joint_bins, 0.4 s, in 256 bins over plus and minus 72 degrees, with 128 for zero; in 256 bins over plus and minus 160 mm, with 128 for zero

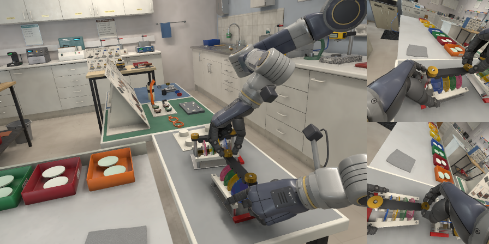R joints 35 64 -95 107 27 -95 93, 477 -121 964, 0 1 -100, 92 -39 0, 17, tips 14 28 124, 23 61 125, 6 61 125, -10 43 56, -22 42 51. L joints 71 14 -94 93 43 -38 28, 475 -6 898, 2 -76 -64, -100 -2 -1, 61, tips 15 4 125, 16 -98 126, 6 -45 63, -11 -43 56, -22 -42 51. Torso joints 658. Base. Camera 712 428 1274, -21 -91 -35, -96 25 -8

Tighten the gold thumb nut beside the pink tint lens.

147 136 119 135 138 167 88 63 126 118 130 129 134 129 128 133 129 128 128 128 128 128 128 128 128 128 128 128 128 128 123 128 128 128 128 128 128 128 128 128 128 128 128 128 128 128 129 128 128 128
